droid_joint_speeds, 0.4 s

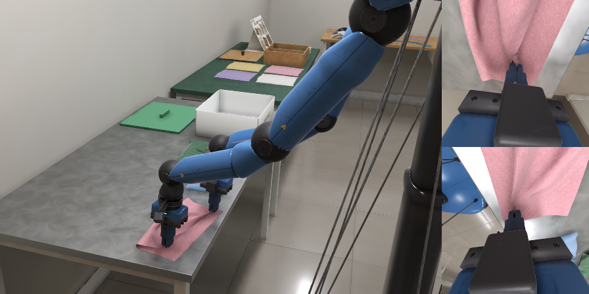R joints -14 12 64 -2 -72 -67, 492 -123 820, 7 -1 -100, 98 -16 7, 2. L joints -12 27 41 0 -63 -87, 562 112 821, 7 -1 -100, -98 16 -7, 4. Torso joints 841. Base. Camera 117 1211 1612, 24 -89 -38, -96 -28 4

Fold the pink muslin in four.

[0.00, 0.00, 0.00, 0.00, 0.00, 0.00, 1.00, 0.01, 0.02, -0.05, 0.01, 0.00, -0.01, 0.68, 0.000, 0.000, 0.000, 0.000]
